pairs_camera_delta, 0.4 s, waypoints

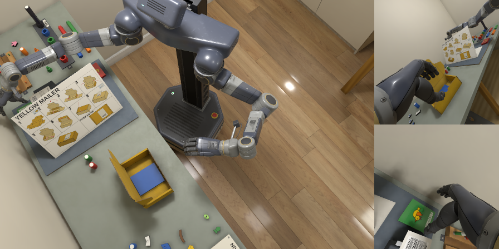R -851 -84 1527, 4 36 93, -84 52 -16, 96, tips 15 -12 123, 21 106 124, 4 107 125, -12 107 121, -28 105 102. L 27 94 1307, -53 24 82, 84 27 47, 49, tips 14 -15 124, 21 -79 125, 4 -79 125, -13 -79 122, -27 -82 110. Base. Camera 2372, -5 -34 -94

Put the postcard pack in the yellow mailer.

R: position x=-4 y=+5 z=+11 rotation rx=+0.9 ry=+0.5 rz=+1.6 thumb thumb_x=+0 thumb_y=+0 thumb_z=+0 index index_x=+0 index_y=-1 index_z=+1 middle middle_x=+0 middle_y=+0 middle_z=+0 ring ring_x=+0 ring_y=+1 ring_z=+0 little little_x=+0 little_y=+0 little_z=+1 | L: position x=+0 y=+0 z=+0 rotation rx=-0.4 ry=-0.1 rz=+0.4 grip=+1 thumb thumb_x=+0 thumb_y=-1 thumb_z=+0 index index_x=+0 index_y=+0 index_z=+0 middle middle_x=+0 middle_y=+0 middle_z=+0 ring ring_x=+0 ring_y=+1 ring_z=+0 little little_x=+0 little_y=+1 little_z=+0 | base forward=+0 left=+0 turn_left=+0.0
